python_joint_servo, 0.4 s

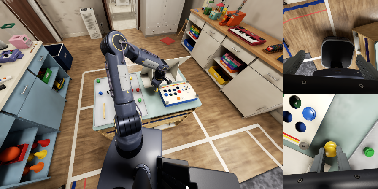R joints 62 29 -70 106 49 55 64, -86 -559 130, 0 1 -100, 58 81 1, 23. L joints -23 17 2 86 -19 86 28, 425 131 376, 0 0 -100, 0 -100 0, 110. Torso joints 473. Base. Head -83 57. Camera -21 -71 754, 7 -55 -83, -99 -12 0
right.servo_j([1.081, 0.501, -1.213, 1.856, 0.850, 0.964, 1.116])
right.gripper.move(0.023)
left.servo_j([-0.403, 0.290, 0.033, 1.507, -0.325, 1.503, 0.483])
left.gripper.move(0.110)
torso.move(0.473)
base.move(0.000, 0.000, 0.000)
head.move(-1.451, 0.986)

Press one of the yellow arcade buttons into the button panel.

right.servo_j([1.491, 0.631, -1.102, 1.623, 0.935, 1.131, 0.928])
right.gripper.move(0.000)
left.servo_j([-0.403, 0.290, 0.033, 1.507, -0.326, 1.502, 0.484])
head.move(-1.449, 0.986)
